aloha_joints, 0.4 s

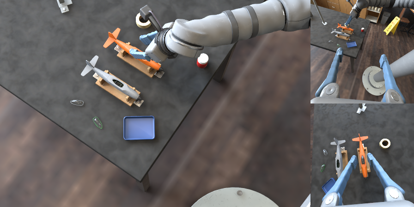R joints 69 38 -77 99 -158 84 31, 668 -157 108, 56 7 -82, 13 -99 0, 34. L joints 2 37 28 135 -117 118 -72, 362 235 257, 26 -83 -50, -95 -30 0, 124. Camera 290 197 1168, 21 -23 -95, -75 -66 -1
[0.035, 0.640, 0.483, 2.352, -2.040, 2.067, -1.257, 1.00, 1.202, 0.666, -1.348, 1.725, -2.765, 1.467, 0.545, 0.27]

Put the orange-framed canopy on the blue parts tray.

[0.035, 0.639, 0.483, 2.352, -2.039, 2.067, -1.258, 1.00, 1.182, 0.655, -1.349, 1.701, -2.776, 1.443, 0.550, 0.27]
